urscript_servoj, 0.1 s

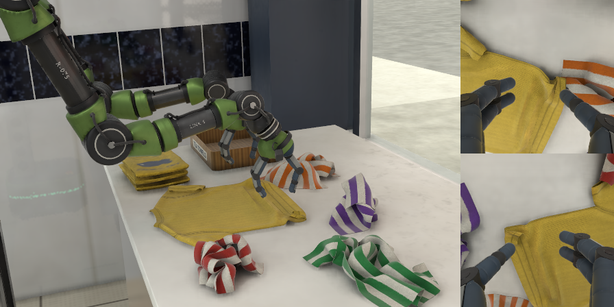R joints -6 17 84 -11 -62 -162, 638 -181 99, 1 0 -100, -99 17 0, 59, tips 0 -39 145, 12 38 147, -12 37 146. L joints -14 19 81 -17 -63 -154, 638 115 98, 0 0 -100, 98 17 0, 60, tips 0 39 145, 12 -37 146, -12 -38 146. Torso joints 721. Base. Camera 137 -1485 644, 27 91 -30, 95 -30 -5
servoj([-0.1069, 0.2907, 1.4741, -0.2004, -1.0864, -2.8295]) # right
rq_move(135) # right
set_thumb([0.000, -0.039, 0.145]) # right
set_index([0.012, 0.038, 0.147]) # right
set_middle([-0.012, 0.037, 0.146]) # right
servoj([-0.2363, 0.3262, 1.4208, -0.2891, -1.1076, -2.6850]) # left
rq_move(134) # left
set_thumb([0.000, 0.039, 0.145]) # left
set_index([0.012, -0.037, 0.146]) # left
set_middle([-0.012, -0.038, 0.146]) # left
set_torso([0.721])
set_base([0.000, 0.000, 0.0000])

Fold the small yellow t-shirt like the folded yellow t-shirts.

servoj([-0.1035, 0.2861, 1.5131, -0.1945, -1.1225, -2.8413]) # right
rq_move(136) # right
set_middle([-0.012, 0.038, 0.146]) # right
servoj([-0.2344, 0.3191, 1.4632, -0.2828, -1.1433, -2.6988]) # left
rq_move(135) # left
set_thumb([0.000, 0.040, 0.146]) # left
